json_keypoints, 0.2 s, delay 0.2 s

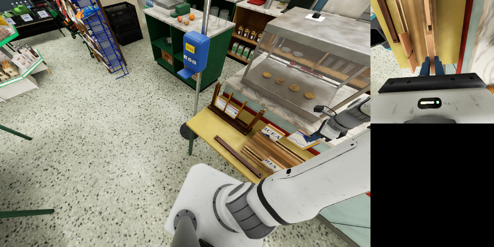R 501 -255 261, 1 -1 -100, 93 -36 1, 12. Base. Camera -14 181 812, 48 24 -84, 45 -89 0
{"arm": {"points": [499.8, -253.1, 380.5, 485.8, -249.1, 260.3, 515.2, -260.3, 260.7]}, "base": [0.0, 0.0, 0.000]}

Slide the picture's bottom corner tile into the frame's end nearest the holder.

{"arm": {"points": [519.6, -203.9, 467.0, 511.1, -201.9, 346.9, 529.8, -209.1, 347.2]}}
